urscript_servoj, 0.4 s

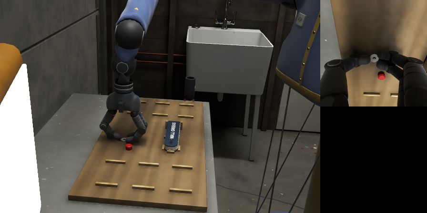R joints 100 9 -120 89 -62 11 5, 786 61 20, 0 0 -100, -97 25 0, 15, tips 0 -19 158, 15 18 160, -15 18 160. Torso joints 662. Base. Camera 865 1174 606, -16 -91 -38, -99 16 4
servoj([1.7524, 0.1549, -2.0940, 1.5491, -1.0842, 0.1852, 0.0789])
rq_move(231)
set_thumb([0.000, -0.019, 0.158])
set_index([0.015, 0.018, 0.160])
set_middle([-0.015, 0.018, 0.160])
set_torso([0.662])
set_base([0.000, 0.000, 0.0000])

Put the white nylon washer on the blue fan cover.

rq_move(239)
set_thumb([0.000, -0.017, 0.157])
set_index([0.015, 0.013, 0.158])
set_middle([-0.015, 0.014, 0.159])
